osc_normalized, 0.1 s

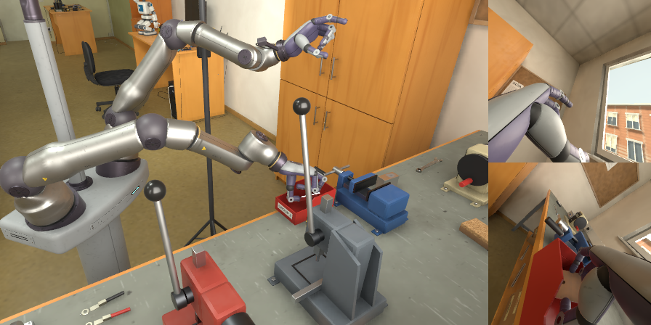R 743 136 43, 36 -17 -92, 86 44 25, 23, tips 18 19 118, 26 84 118, 5 32 79, -11 28 70. L 743 262 505, 88 -47 -6, -36 -59 -73, 54, tips 17 1 137, 27 -103 138, 6 -36 98, -11 -31 88. Camera 823 -764 677, -27 82 -50, 95 32 1

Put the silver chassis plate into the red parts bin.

[0.000, 0.000, 0.000, 0.000, 0.000, 0.000, 0.84, -0.005, -0.025, 0.006, 0.003, 0.028, 0.012, 0.000, 0.000, 0.000, 0.000, 0.000, 0.000, 0.000, 0.000, 0.000, 0.000, 0.000, 0.000, -0.02, 0.000, 0.000, 0.000, 0.000, 0.000, 0.000, 0.000, 0.000, 0.000, 0.000, 0.000, 0.000]
